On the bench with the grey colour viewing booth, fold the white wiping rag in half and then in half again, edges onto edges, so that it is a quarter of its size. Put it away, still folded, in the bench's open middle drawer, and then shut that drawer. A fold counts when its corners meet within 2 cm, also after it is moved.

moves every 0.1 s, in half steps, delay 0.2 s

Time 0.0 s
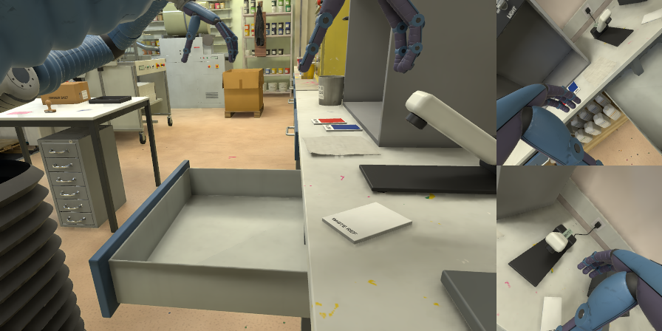C520 R540503374500600500599500488116t515473639i523611642m506611642r489611637e454494278 L472503490500600500401500512116t515527639i523389642m506389642r489389637e366489576

R497496499 L497496499
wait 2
R498496496 L498498501502502499500
L499500503
L498502505503504501500e499508503
L500504509503506501500e499512503
L500504511503508501500e501514502
L500508511503508503500e503518503
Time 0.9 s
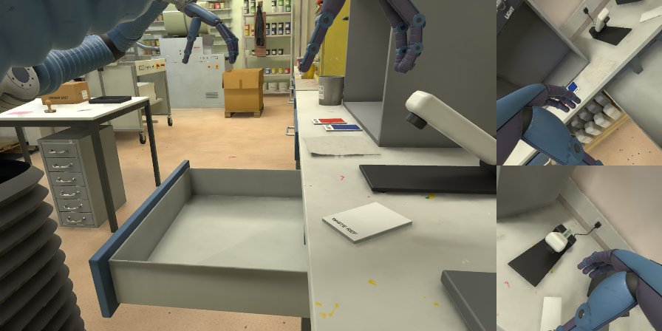C520 R540503374500600500599500488116t515473639i523611642m506611642r489611637e454494278 L472504492499600501401499514116t515527639i523389642m506389642r489389637e366490576

L501508513503508503500e505520502
L501510513505510502500e503520503
L504510514505512502500e505520502
L504512514505514502500e505522502
L504516514505516502500e505526502
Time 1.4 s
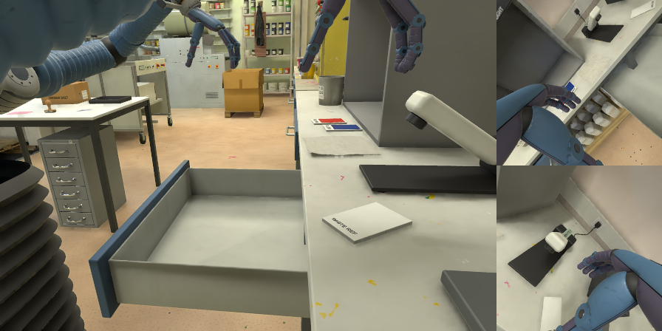C520 R540503374500600500599500488116t515473639i523611642m506611642r489611637e454494278 L473507496498600505403497523116t515527639i523389642m506389642r489389637e367495577

L506516513507518501500e510532502
L508518512507518501500e517532499
L509520511506520504500e517534499
L510520508508522503500e520538500
L511522506507524501500e523538498
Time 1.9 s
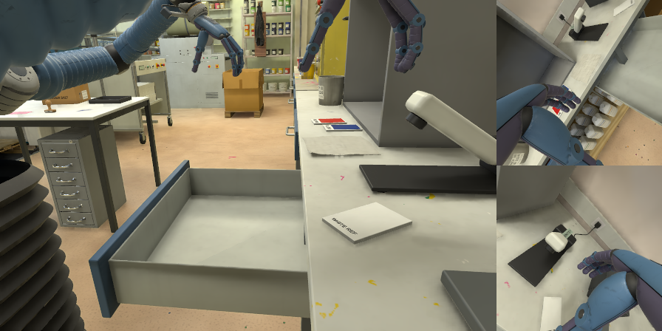C520 R540503374500600500599500488116t515473639i523611642m506611642r489611637e454495278 L476513500497599511408493539116t515527639i523389642m506389642r489388637e370503577

Re505502506 L513520505507526501500e524536496
L516522502509526500500e531538495
L522520499511532500500e537538494
L524520494509532500500e540532491
L522522490510532502500e540530491
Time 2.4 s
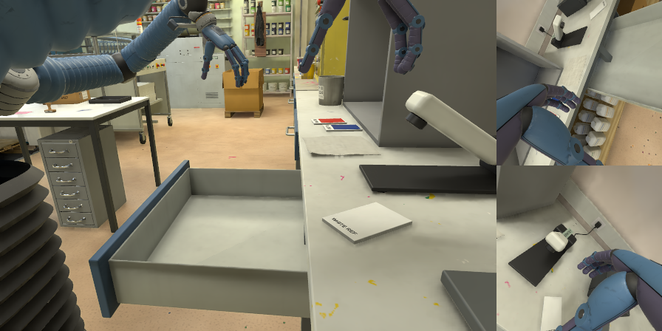C520 R540503374500600500599500488116t515473639i523611642m506611642r489611637e454495278 L481519502499598518419489557116t515527639i523389642m506389642r489388637e374510577

L525518487511532500500e542530490
L526516484511534500500e544522487
L527518481511536500500e544522487
L530512478512536497500e546516486
L531516475512536497500e549516482
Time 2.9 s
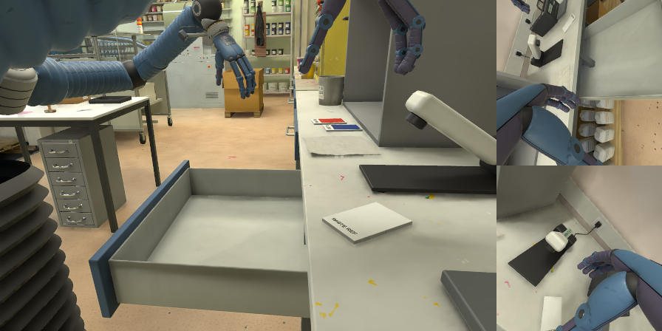C520 R540503374500600500599500488116t515473639i523611642m506611642r489611637e454494278 L488525499505596526441482578116t515527639i523389642m506389642r489388637e385517574

L532508473512538497500e549512482
L530504469514538496500e547502483
R495502498 L529508467514538498500e549500482
L533502466514538496500e550496480
L533498466514538496500e549492478
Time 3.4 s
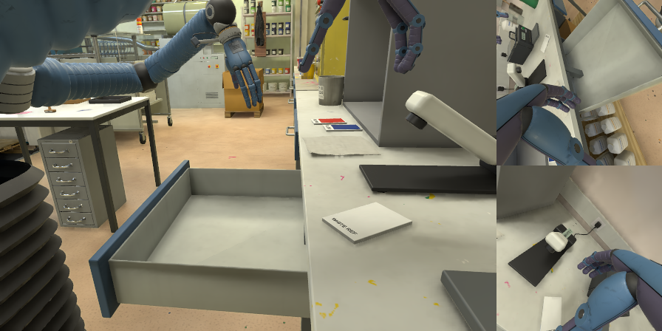C520 R540504374500600500599500488116t515473639i523611642m506611642r489612637e454495278 L499529492520592534474472592116t515527639i523389642m506389642r489388637e400519568

L530498465514538496500e550490475
L530494465514538496500e548484476
L528494465515538495500e545482478
L528492465516536497500e548478474
L528488465516534497500e544478476
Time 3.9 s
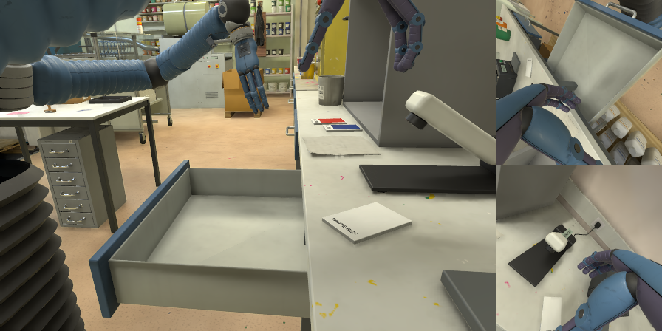C520 R540504374500600500599500488116t515473639i523611642m506611642r489612637e454494278 L508529483536586536506460591116t515527639i523389642m506389642r489388637e412515563

L524488465515534495500e541476475
L524488470514534496500e536476477
L523484472514532498500e532470479
L521484473514530498500e533468476
L518482472514528498500e531470477
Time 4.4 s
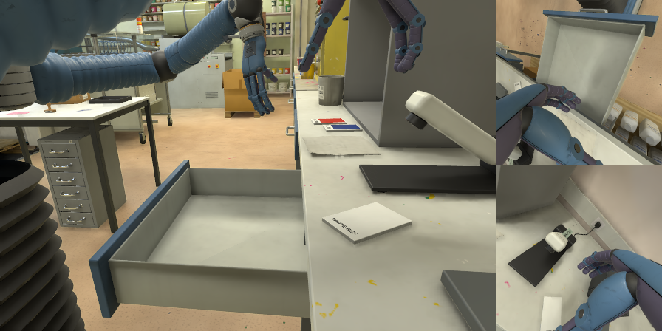C520 R540503374500600500599500488116t515473639i523611642m506611642r489612637e454494278 L516527475548581534530448580116t515527639i523389642m506389642r489388637e420509558

L518484477514526498500e526468480
L516484477514524496500e522468481
L513482481512522497500e520472482
L512482484511522500500e520474482
L511484486511520500500e519476483
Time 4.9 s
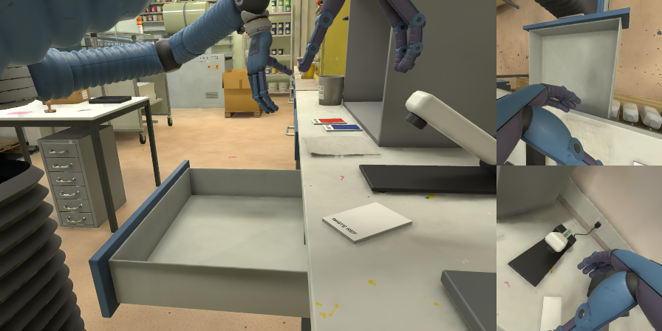C520 R540503374500600500599500488116t515473639i523611642m506611642r489612637e453494278 L522523469558575531547438563116t515527639i523389642m506389642r489388637e427500552

Re503502507 L509484487511516500500e515476485
L507484486510514498500e513476485
L506488489508514499500e512486488
L505486491506512499500e510486489
L504490494506508499500e508484490
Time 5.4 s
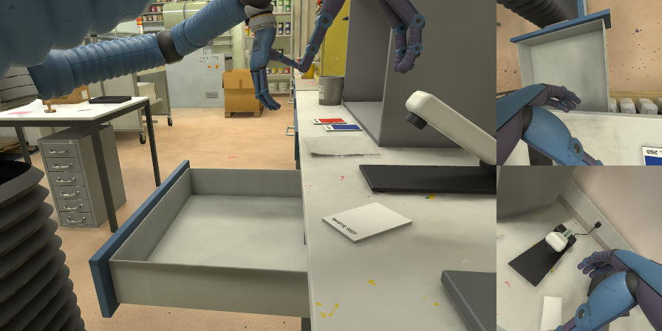C520 R540503374500600500599500488116t515473639i523611642m506611642r489612637e454494278 L526520465564572528556432547116t515527639i523389642m506389642r489388637e430492548

L502492495504506500500
L502490495503506501500
hold
hold
L497496499502500499500
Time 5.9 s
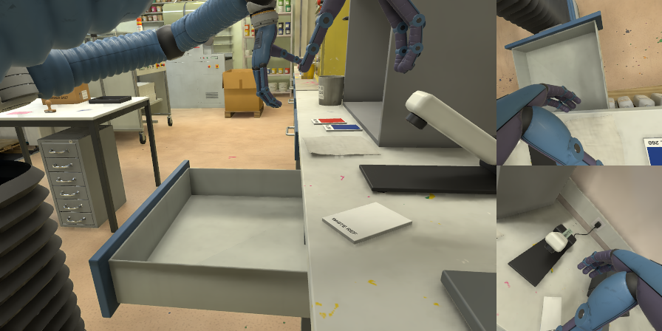C520 R540503374500600500599500488116t515473639i523611642m506611642r489612637e454494278 L527519464565571526559431541116t515527639i523389642m506389642r489388637e431489547

hold
hold
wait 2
L497494497
L494490496
hold
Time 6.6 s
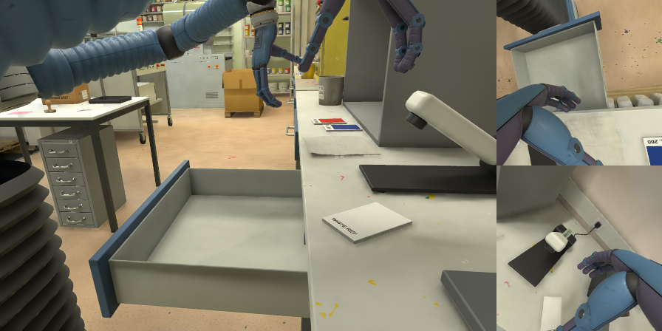C520 R540503374500600500599500488116t515473639i523611642m506611642r489612637e454494278 L527519464566571526559430541116t515527639i523389642m506389642r489388637e432489547

hold
hold
R495500502510512502500t500502501i500498500m500498500r500498500 L503498497500502500500t500498501i500502500m500502500r500502500
R491502504520524506500t500505502i500495500m500494500r500494500 L508500494501506502500t500495502i500506500m500506500r500506500
R486504508528536509500t500508502i500491500m500491500r500491500 L512502492502510504500t500492502i500509500m500509500r500509500
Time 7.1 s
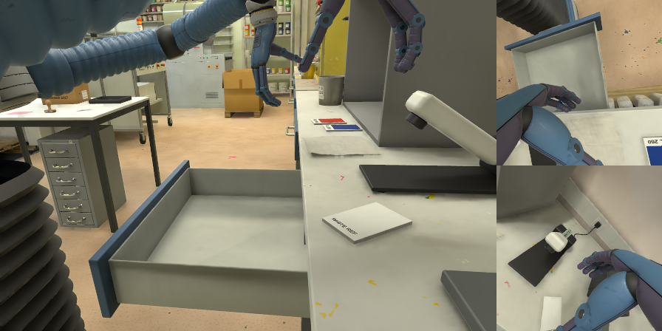C520 R540503374500600501599501487116t515473639i523611642m506611642r489611637e454494278 L527518464566571526559430541116t515527639i523389642m506389642r489389637e432489547

R483506510536546512500t500510502i500490500m500490500r500490500 L516502491502512504500t500490502i500510500m500510500r500510500
R478510514539552513500t500510501i500489500m500490500r500490500 L520504491502516505500t500490501i500510500m500510500r500510500
R478512514538556516500t500508503i500490500m500489500r500490500e504532505 L526506489502518505500t500493502i500510500m500511500r500510500e522498481
R477514517536556517500t500510500i500489500m500489500r500489500e499512498 L529508487502522505500t500490500i500511500m500511500r500511500
R477514517533558516500t500509500i500489500m500489500r500489500e497492493 L532508488503524507500t500491500i500511500m500511500r500511500
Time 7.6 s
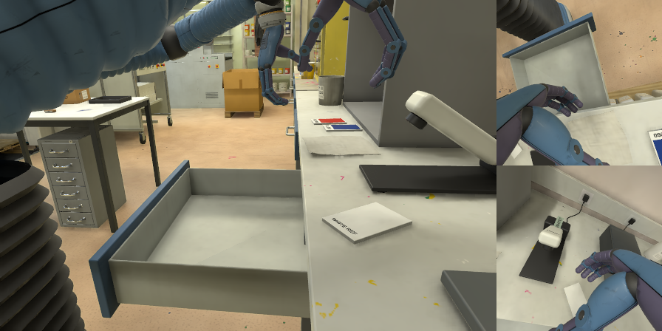C520 R536506379497595532586519452096t515486642i523597642m506597642r490598637e454501278 L532520462565573520566432532096t515514642i523403642m506403642r490402637e435489544

R475518518530560517500t500507499i500489500m500489500r500489500e497484493 L534510487503526507500t500494499i500511500m500511500r500511500
R475522518528560518500t500506500i500489500m500489500r500489500e499492498 L535514486505526506500t500495500i500511500m500511500r500511500
R476520520526560519500i500495500m500494500r500495500e497486499 L537510485505524506500t500494499i500505500m500506500r500505500
R474522520523562518500t500508499i500495500m500495500r500495500e500486504 L536508484503524507500t500491499i500505500m500505500r500505500
R472526521520564520500t500505500i500496500m500496500r500496500e502486510 L534516487503524507500t500493501i500504500m500504500r500504500
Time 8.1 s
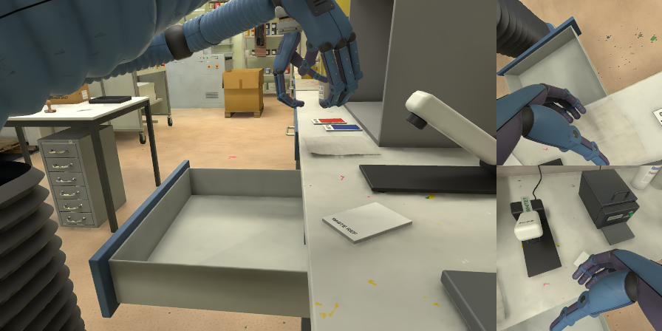C520 R531511386508582557545548425069t515496643i523579642m506580642r490580637e453500275 L541524458563577507576436514070t515505643i523421642m506421642r490420637e441489538

R473530523517564519500t500505501e504488514 L533522490503524507500m500503500
R476528524514564518500t500505501e511504524 L533520490503524507500t500495501
R474530525513566518500t500505501e509498525 L530522489503522507500t500496500
R473536528512566517500t500505501i500496499m500498499e510492526 L526528490503518507500t499500500
R473528528510566513500t499500500i500501500m500501500e509492529 L521520493501516506500t500495501i500504499m500502499
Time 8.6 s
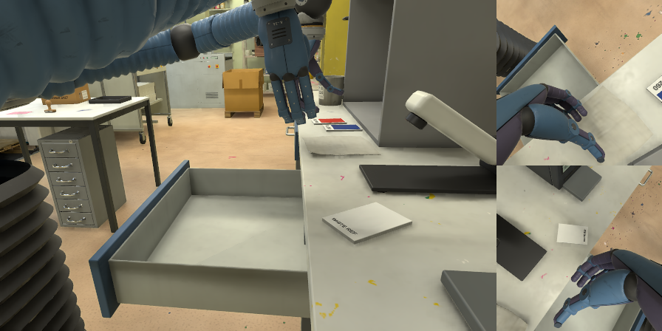C520 R525519393532574559489565424055t515505644i523575642m506575642r490576637e453496277 L551530454557582496582442494056t515496644i523425642m506425642r490424637e448489530

R471542528508566514500t500501500i500499500m500499500 L514528496501514506500t500498500i501500500m501500500
R474536529509568509500i500502500m500501500 L515516495502512504500t500498500i500499500m501500500
R473544528507568506500t500501500i500501500 L511520495502510504500m500499501
R477540528508562503500m500501500 L509514496501508502500
R481528522505548502500 L505506496500506500500
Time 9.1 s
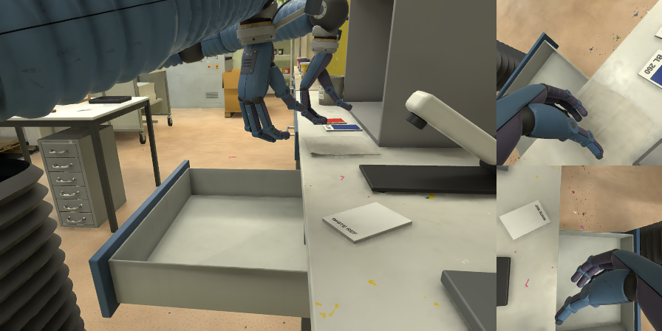C520 R520530399555575538442567453052t515508644i523574642m506574642r490576637e456497284 L556538453551585489583447482052t515492644i523425642m507425642r490424637e453491524

R484518514503534501500 L503502497500504500500
R492508506503518501500
hold
hold
hold
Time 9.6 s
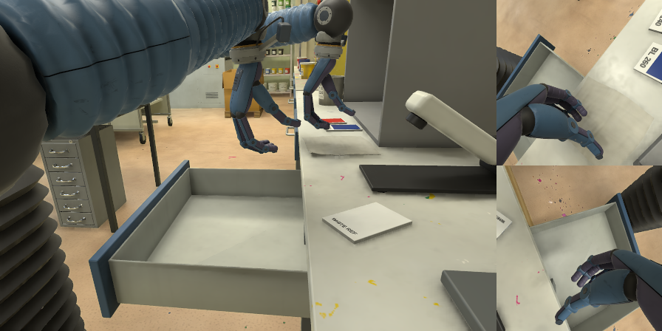C520 R517537403564574520429567478052t515508644i523575642m506575642r490576637e458501290 L558540452550586487583448479052t515492644i523425642m506425643r490424637e454493523

hold
hold
R497494497
R495492498
hold
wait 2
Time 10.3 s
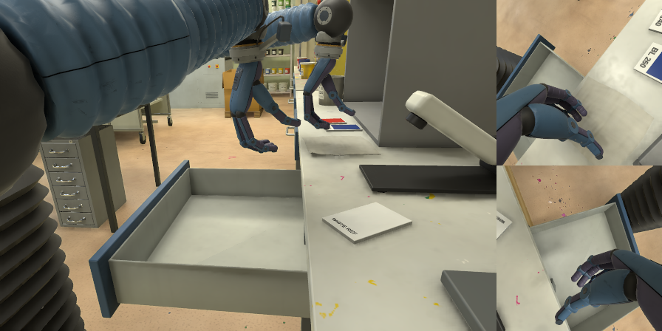C520 R517536403564574521429567478052t515508644i523575642m506575642r490576637e458501289 L558540452550586487583448479052t515492644i523425642m506425643r490424637e454493523

R500498509 L497512497500498504500
R500500520 L496528495502496510500
R499504527 L496536495503496512500
R500504529 L495536494502496510500
R500502529499502498500 L495530498502496505500
R499500527 L497522497502498504500
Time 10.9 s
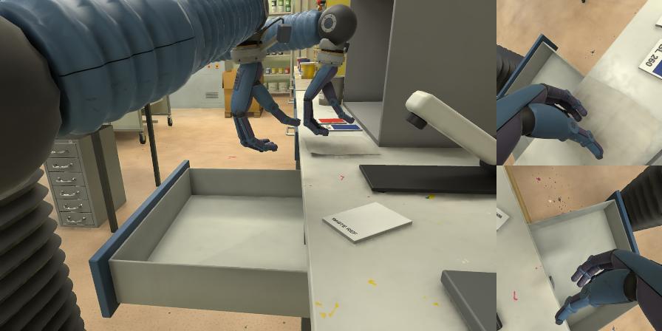C520 R517537407563574521429567478052t515508644i523575642m506575642r490576637e459501293 L557546452545588489586453480052t515492644i523425642m506425643r490424637e456495521

R499500527 L497518497
R501504526 L495516498
R501504526 L484508498500504500500
R499502522 L473502499500508500500e492502512
R499500512 L465500500500510500500m500496501e487500519
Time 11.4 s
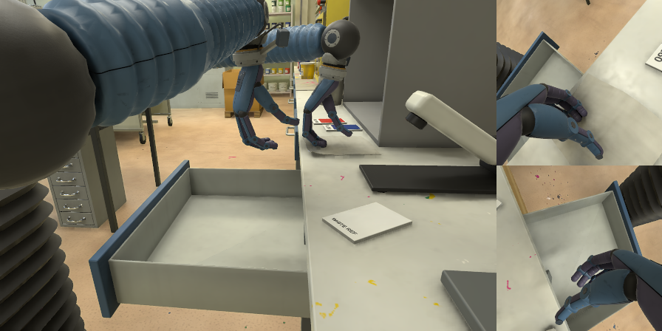C520 R518539415564574520429567478052t515508644i523575642m506575642r490576637e461501300 L556553452542590491588457481051t515492644i523426642m506427642r490424637e457498520

R499498503 L462502499500512500500i500496501m500495501e484506523
L464500499499512498500i501495502e488508518
L469500499502508499500i501494502m500494502e491504513
L482500499500504500500m500493502e494502507
L492502497500502500500i501493501e502510499
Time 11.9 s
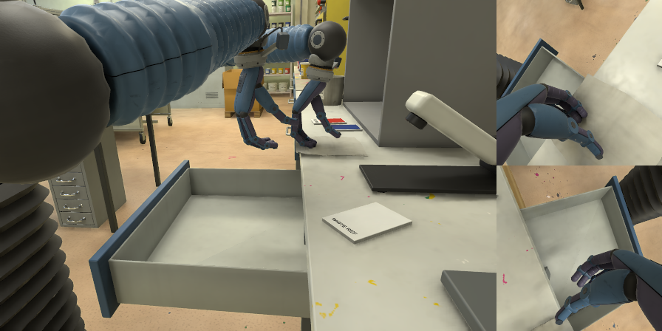C520 R519539418564574520429567478052t515508644i523575642m506575642r490576637e462502303 L548553452542590487586456473049t515492644i523428641m506428641r490424637e453498526

Le505510496
Li500493501m500494502
Li500492501
Lm500494502
hold
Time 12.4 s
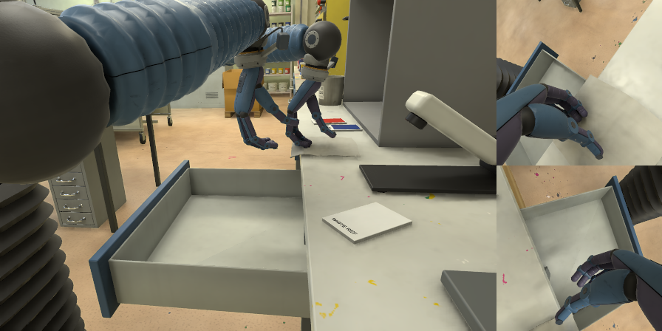C520 R519539418564574520429567478052t515508644i523575642m506575642r490576637e462501303 L546553451541590486586457472051t515492644i523427642m506426641r490424637e452497527

Li501492502m501493502
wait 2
R501512513501500497500 L496486502m500494502
R505528526502500495500 L492472506498500496500
R508540538503500492500 L474472525496498486500i500497500m500500501
R511542543502500490500 L451482546494496476500i499504499m500504499
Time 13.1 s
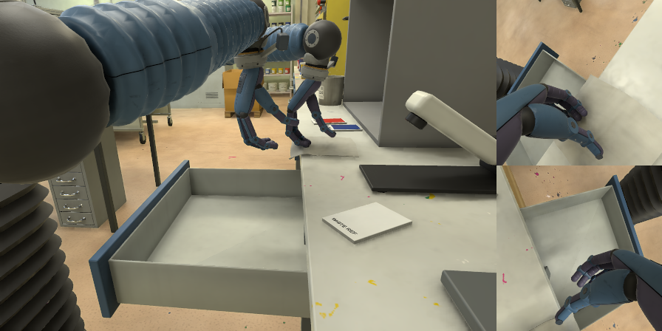C520 R519541419565574520430568478052t515508644i523575642m506575642r490576637e462502304 L546552452541590486586457472055t515492644i523422643m507421643r490424637e452497527

R509546549502500490500 L435492560491494471500i499506499m500505499
R509548549502500490500 L431500562491494471500m500504498e404520594
R512548545505500491500 L438514556491496471500e407524581
R515544539505500491500 L451530546491496471500e411530571
R523532527 L473546528494498476500e441532544
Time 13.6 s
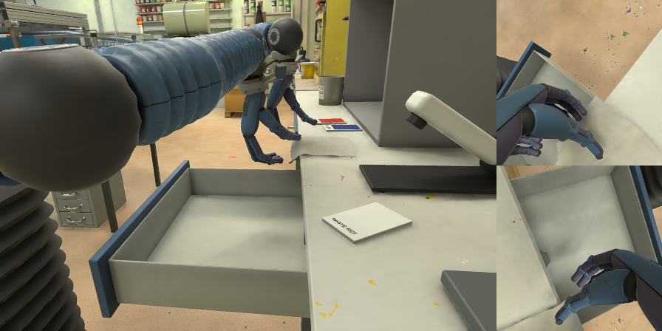C520 R523553431570568521435573479052t515508644i523575642m506575642r490576637e463508314 L535549464559579483576439478053t515492644i523424643m506424643r490424637e434500547

R529516516502500495500 L495554509496500482500e470530522
R534506502501500497500 L516544497497500488500e497522503
R528500498 L529522496e514510492
R516494497 L531504497
R503494497 L528498494
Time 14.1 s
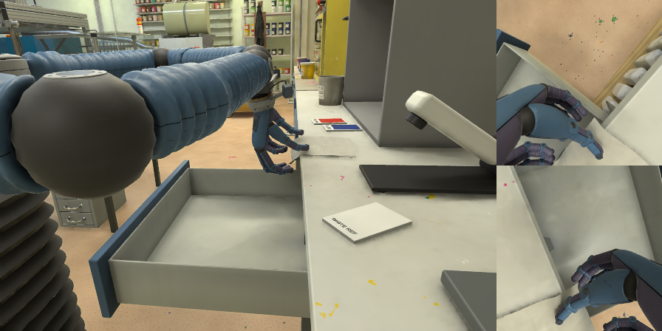C520 R530562438573564522439577481052t515508644i523575642m506575642r490576637e464513320 L531560471574565480563424483052t515492644i523425643m506425642r490424637e420506557

L515498495
L505496498
hold
R497496499
hold
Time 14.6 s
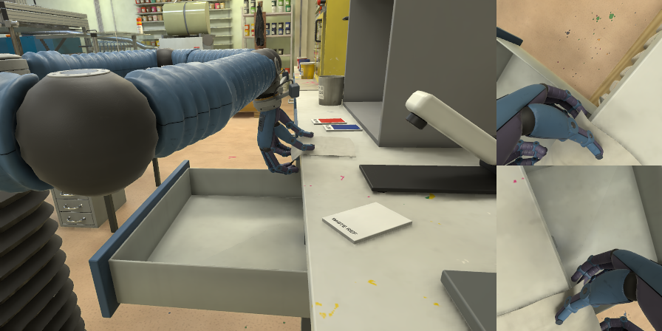C520 R532561438573564522439577481052t515508644i523575642m506575642r490576637e464513321 L537561470574565480563424483052t515492644i523425643m506425642r490424637e424506555

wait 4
R494494501t500502500i500497500m500497500r500496500 L494492501t500497500i500504499m500503500r500504500
R489492500t500504500i500495500m500495500r500495500 L489490500t500495500i500506499m500505500r500505500
R487490499r500495500 L487490501i500505500r500505500
R488492499t500504500i500495500m500495500r500495500 L488492503t500495500i500504500m500504500r500505500
R489492500t500505500i500495500m500495500r500495500 L488492503t500495500i500504500m500504500r500505500
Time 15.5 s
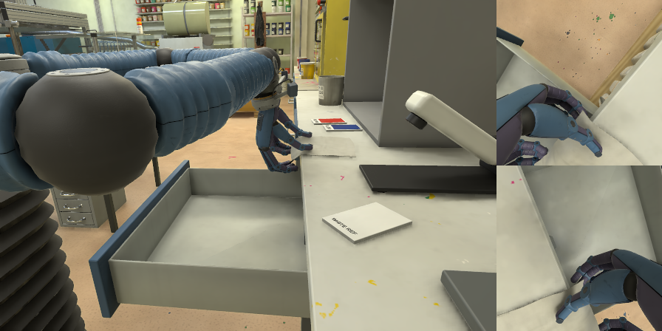C520 R531561438573564522439577481046t515510644i523571642m506571642r490572637e464512321 L536560470574565480562424483044t515488644i523429642m506429642r490428637e423506555

R487492501t500505500i500495500r500495500 L488492503t500495500i500505500m500504500r500505500
R487490499t500505500i500495500m500495500r500495500 L490490502t500495500i500504500m500504500r500505500
R487492499t500505500i500495500m500496500r500495500 L489490500t500495500i500504500m500504500r500505500
R487492499t500505500i500495500m500495500r500495500 L487492501t499495500i500505500m500504500r500505500
R487492499t500505500i500495500m500495500r500495500 L487492501t499495500m500504500r500505500
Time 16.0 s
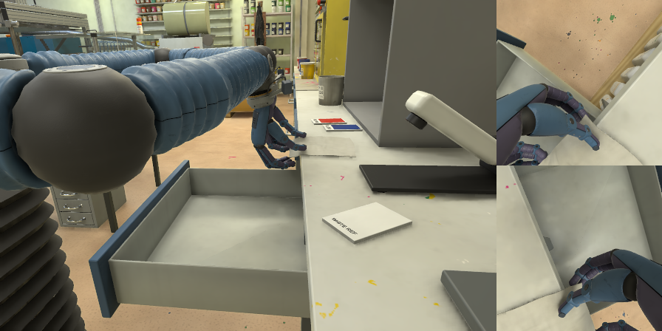C520 R528559439573564522439577481031t515518644i523564642m506564642r490564637e464512320 L534559471574565480562424483030t515480644i523435642m506435642r490436637e421506557

R489490500t500505500i500495500m500495500r500495500 L490490502t500495500i500504500m500504500r500505500
R489492500t499505500i500495500m500495500r500495500 L490490502t500495499i500505500m500504500r500505500
R491494500t499505500i500495500m500495500r500495500 Lm500504500r500505500
Rt500505499i500495500m500495500r500495500 Lt500495499i500505500m500504500r500505500
Ri500495500m500495500r500495500 Lt500495499i500505500m500504500r500505500
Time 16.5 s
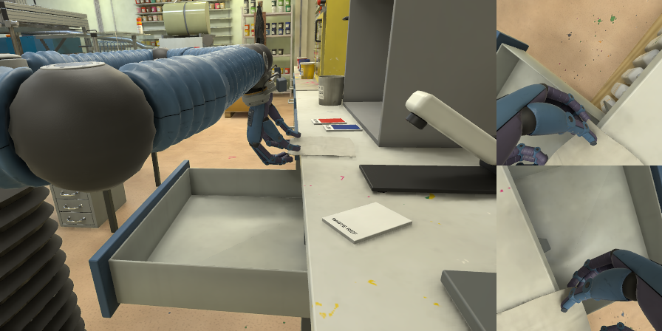C520 R526558439573564522439577481016t515526644i523556642m506557642r490556637e464511320 L531558472574565480562424483015t515472644i523442642m506441642r490444637e419506558

Rt500504499i500495500m500495500r500495500 Lt500495499i500505500m500504500r500505500
Rt500505499i500495500m500495500r500495500 Lt500495499i500505500m500505500r500505500
Rt500505499i500495500m500495500r500495500 Lt500495499i500505500m500505500r500505500
Rt500505499i500495500m500495500r500495500 Lt500495499i500505500m500505500r500505500
Rt500505499i500493499m500495500r500495500 Li500507499m500505500r500505500
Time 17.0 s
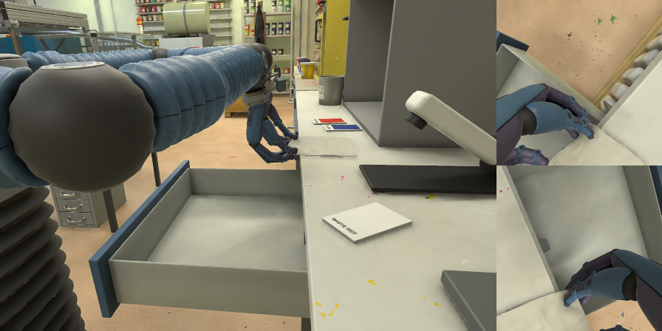C520 R526558439573564522439577481000t515534644i523549643m506549642r490548638e464511320 L531558472574565480563424483000t515463643i523449643m506448642r490452638e419506558

Rt499500500i499493499m500494499r500496500 Lt499500500i499503499m500505500r500504500
Rt500502500i499496498m500498499 Lt499500500m500506499
Rt500508499i497494497m500497498 Lm500507499
Rt501514499i497492496m500496497 Lt500499500i500503499m500504499
Rt501517498i497490495 Lt501494500i499505498m499502498
Rt501516498 Lt501488499i499507497m499503497
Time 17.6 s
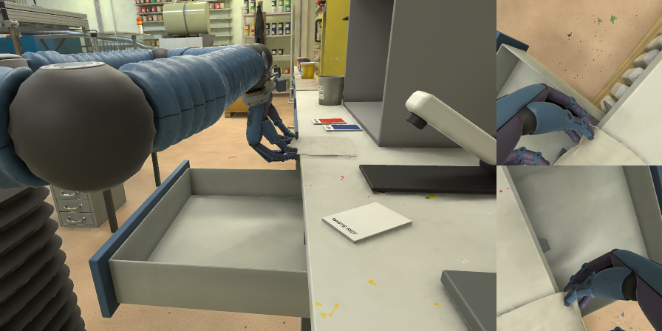C520 R526558439573564522439577481000t515535644i524547644m506547643r490542638e464511320 L531558472574565480563424483000t515465643i523451643m507453644r490458638e419506558

Lt501484498i498509496m499505497
Lm500505497
R501482497499498503500 L499482498501500502500
R507462497499498507500 L502462499501502506500
R515446495496498511500e500468529 L510444498503502512500
R522438495495498513500e498438534 L518436496504502514500
R531428495496498515500e496430539 L530426493505502515500
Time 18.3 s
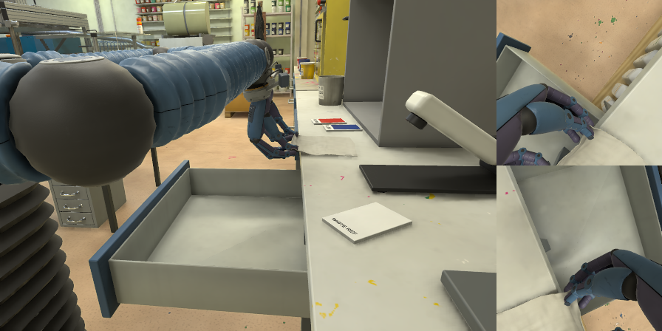C520 R527555439572566522437575480000t515535643i524546643m506547643r490542638e464509321 L531555472572566480564425483000t515463643i524452643m506453643r490458638e420505558

R540420495494500516500e492436552 L537422494506500517500t501485498
R540418495494500516500e490432561 L538416492506500517500
R531414495496500515500e489440560 L532416492505500515500
R516416497495500513500e485442555 L517418494504500514500e539464460
R502422499497500512500e484442551 L503424497505500511500e527464468
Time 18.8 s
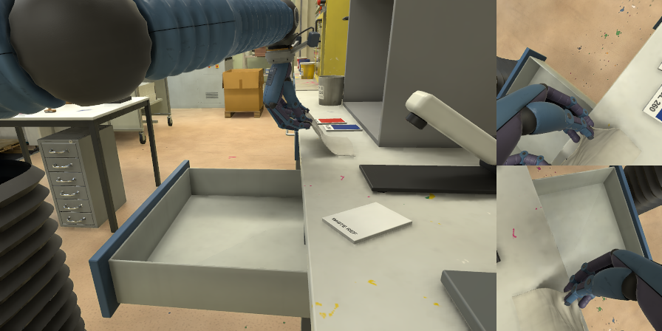C520 R535537438561577520427564476000t515535643i524546643m506547643r490542638e462491330 L539537471561577482574436479000t515463643i524452643m506453643r490458638e432496548

R494428501497500508500 L495428498503498507500
R488450499496500506500 L489448500503498507500
R496482500 L497480499
R503512497 L503514497
R511534495 L512534497
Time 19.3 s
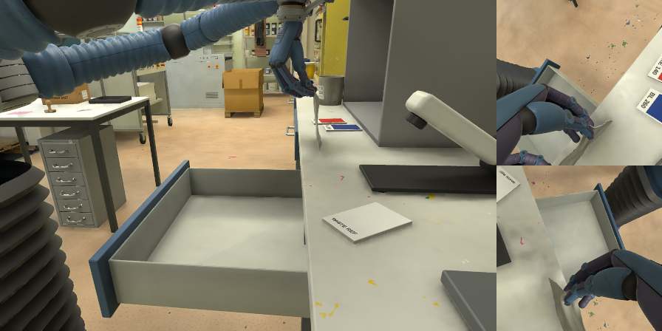C520 R536519438552583517421555473000t515535643i524546643m506547643r490542638e459477339 L540519471553584485581445477000t515463643i524452643m506453642r490458638e437488541

R522538495 L520538495
R528538494 L528538494
R531538495 L532538494e522514481
R532536494 L534536493e521510479
R534536493 L535534495
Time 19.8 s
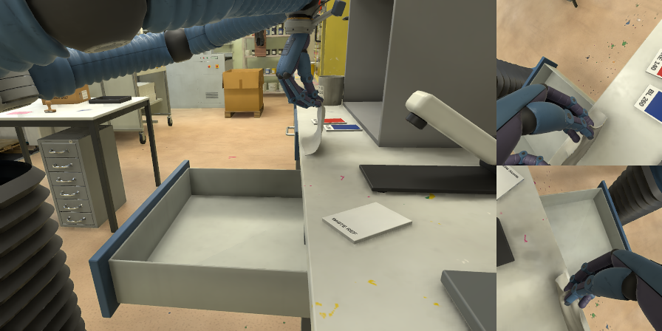C520 R541527437552584517421555473000t515535643i524546643m506547643r490542638e460482340 L545527471552584485581446477000t515463643i524452643m506453642r490458638e440491539

R536538493 L535538495
R537536494 L537536494
R531530495 L532530494
R524524494 L524522494
R513510494 L511510495
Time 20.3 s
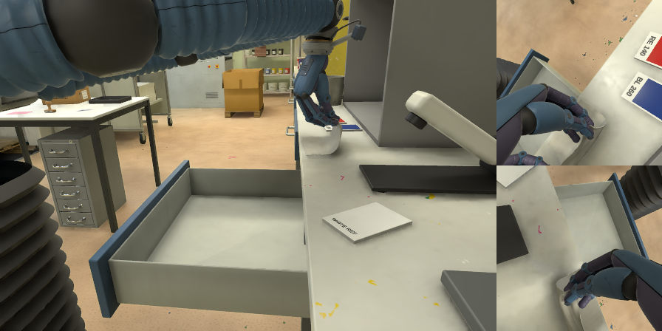C520 R551538436552584517421555473000t515535643i524546643m506547643r490542638e460488347 L555539469552584485581446477000t515463643i524452643m506453642r490458638e446494534

L503500497
R497496497
hold
hold
hold
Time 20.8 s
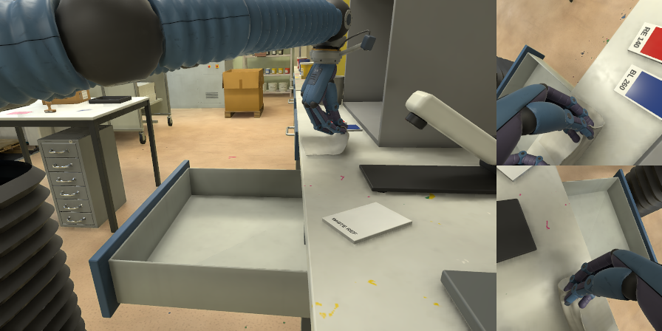C520 R555542435552584517421555473000t515535643i524546643m506547643r490542638e460491349 L559542469552584485581446477000t515463643i524452643m506453642r490458638e448495531

R512494497503500497500 L513494499498500496500
R528494494503500492500 L527494497498500490500
R535494491504500489500 L536494493497500488500
R535494491503500488500 L537494494497500488500e514502483
R533492492503502488500 L534492493497500488500
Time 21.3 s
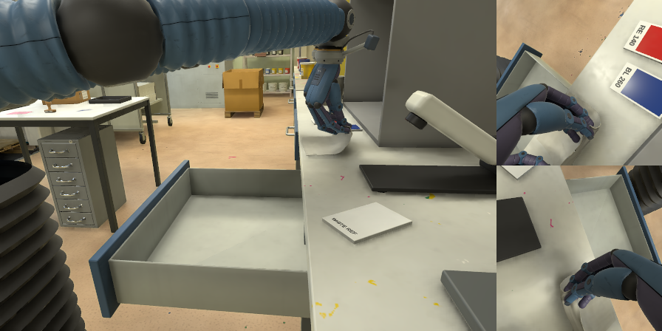C520 R558542435554582518422557474000t515535643i524546643m506547643r490542638e460491351 L562542469555582484579443478000t515463643i524452643m506453642r490458638e449496531

R526492495504500489500 L526492495498500490500
R514496496 L514496498
hold
hold
hold
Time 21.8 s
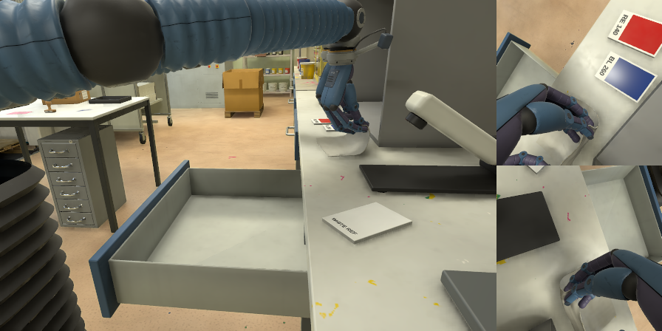C520 R567541434561577520427564476000t515535643i524546643m506547643r490542638e460491352 L571541468561577482574436479000t515463643i524452643m506453643r490458638e451496528

hold
hold
hold
R496496495
hold
hold
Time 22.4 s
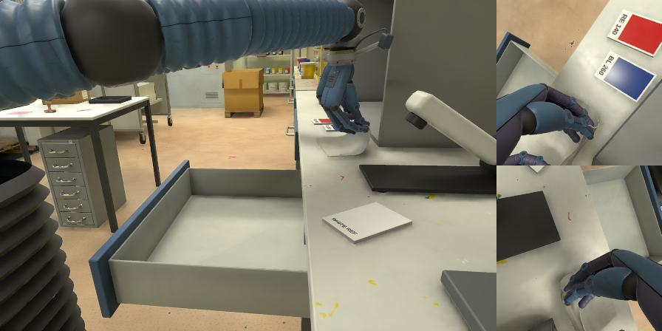C520 R567541434561576520427564476000t515535643i524546643m506547643r490542638e460491352 L571541468561577482574436479000t515463643i524452643m506453643r490458638e451496528

hold
R483502497500500504500 L484500498502500504500
R472506495497498508500 L468504497502500505500
R466510493496498511500 L459506496503498507500
R464510494496498511500 L457506497502498510500
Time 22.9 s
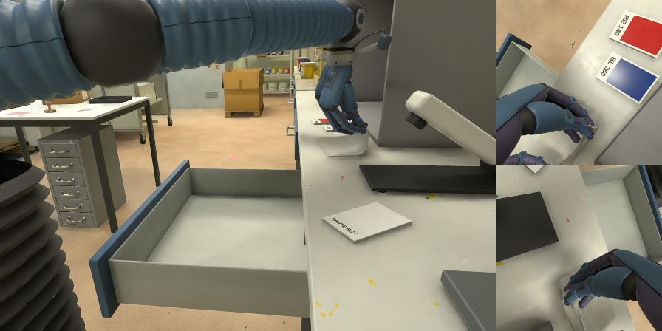C520 R565542434560578520426563475000t515535643i524546643m506547643r490542638e460491351 L569542468560578483575437479000t515463643i524452643m506453643r490458638e451496528

R465512496496498511500 L460510498503498512500
R467514495496496511500 L461512500502500510500e496504506
R471514498497498508500 L465512500502500510500
R473514499499500507500 L467512500501500508500
R475516498499500507500 L470516501501500508500
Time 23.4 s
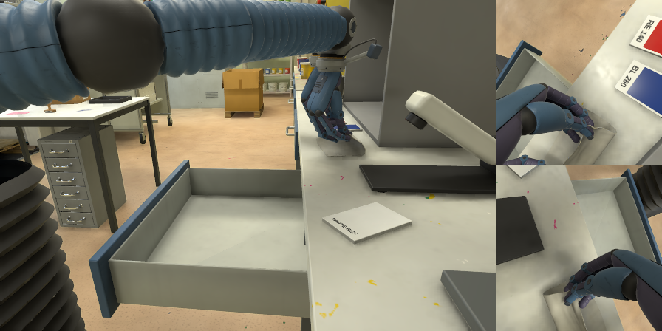C520 R557547433552584518421555471000t515535643i524546643m506547643r490542638e461493348 L558546468553583485580445478000t514463643i524452643m506453642r490458638e448497532

R476516500497500508500 L474518501501500508500
R478514499 L477518502503500507500
R481512497498500505500 L478514501502500505500
R488506497 L487506499
hold
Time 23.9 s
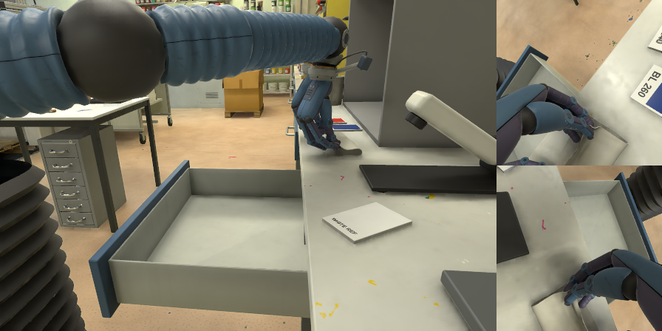C520 R551552434547587517419550470000t515535643i524546643m506547643r490542638e461495346 L551552468548587487584451477000t514463643i524452643m506453642r490458638e446499534

L497496499
hold
Li498508496
Rt501505501i498500498m500503499r499508501 L497492499t501496500i499500498m500497499r499492501
R498492496t500486501i500516499m500515499r499522501 Lt500515502i500485500m500484500r499478501
R498490496t500473500i500522499m500521499r500526500 L499490498t500528501i500476500m500480500r500474500
R497490499t500471499i500523499m500523499r501525499 L499490498t500529500i500476500m500477500r501475499
R497492499t500483499i499516500m500515500 L498490496t500517499i499487500
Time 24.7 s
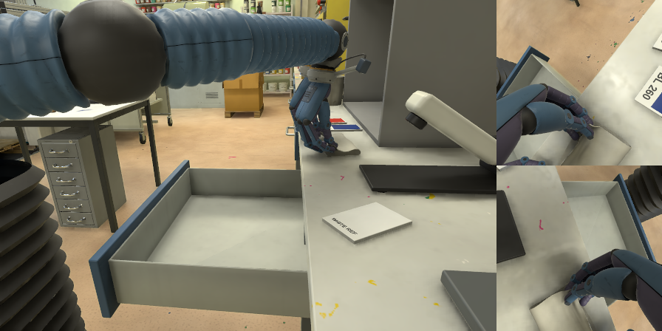C520 R550552434545588516418548470001t515535644i523550642m506552642r489551638e461496346 L550552468547587487584451477001t514465644i523448642m506448642r489449639e446499535

R497492499i499508500 L497490499
R497490497t500499500 L497490499
R497490497 L499490498
R497492497 L498490496
R496492500 L497490497
